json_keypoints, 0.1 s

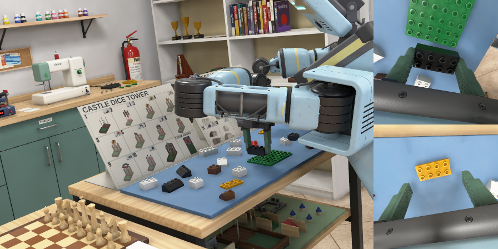R 630 -264 891, 1 0 -100, 21 -98 0, 80. L 415 85 891, 0 1 -100, -100 -4 0, 62. Base. Camera -439 1209 1328, 70 -68 -23, -71 -69 -12
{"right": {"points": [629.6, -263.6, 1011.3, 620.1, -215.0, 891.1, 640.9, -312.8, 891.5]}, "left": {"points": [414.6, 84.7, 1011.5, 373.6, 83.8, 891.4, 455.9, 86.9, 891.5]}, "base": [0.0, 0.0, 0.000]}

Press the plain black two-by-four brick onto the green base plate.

{"right": {"points": [629.4, -263.7, 1011.9, 620.0, -215.0, 891.7, 640.7, -312.9, 892.1]}, "left": {"points": [419.7, 32.2, 1000.5, 383.9, 31.8, 880.3, 456.4, 32.0, 880.6]}, "base": [-0.1, -0.2, 0.000]}
